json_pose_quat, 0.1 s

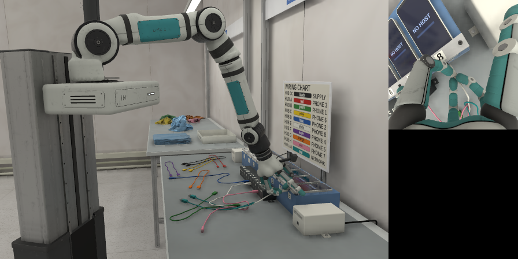R 567 389 936, 41 17 -89, -82 -35 -45, 12, tips 0 -14 132, 113 -37 129, 8 11 133, -8 12 133, -112 -37 130. Base. Camera 586 -832 1366, -27 95 -16, 96 27 -3
{"arm": {"position": [0.567, 0.389, 0.936], "rotation": [0.191, -0.811, 0.538, -0.128], "gripper": 0.012, "thumb": [0.000, -0.014, 0.132], "index": [0.113, -0.037, 0.129], "middle": [0.008, 0.011, 0.133], "ring": [-0.008, 0.012, 0.133], "little": [-0.112, -0.037, 0.130]}, "base": [0.000, 0.000, 0.000]}

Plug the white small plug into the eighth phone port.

{"arm": {"position": [0.571, 0.390, 0.937], "gripper": 0.000, "thumb": [0.000, -0.014, 0.133], "index": [0.113, -0.036, 0.129], "middle": [0.000, 0.009, 0.128], "ring": [-0.002, 0.010, 0.130], "little": [-0.113, -0.037, 0.129]}}
